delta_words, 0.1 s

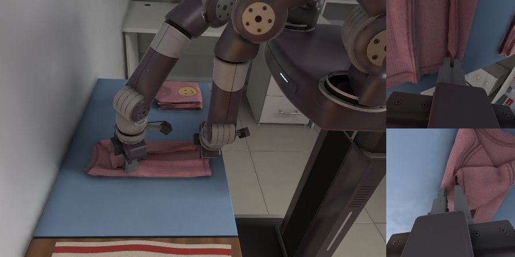R -129 578 582, -11 98 15, -51 -19 84, 15. L 75 587 687, -8 77 63, -5 -64 77, 4. Base. Camera 1391, 4 60 80, 100 -7 0

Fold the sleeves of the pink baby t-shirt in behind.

R right 2 up 10 near 4 tipnear 2 tipright 1 L right 0 close 4 B500500500
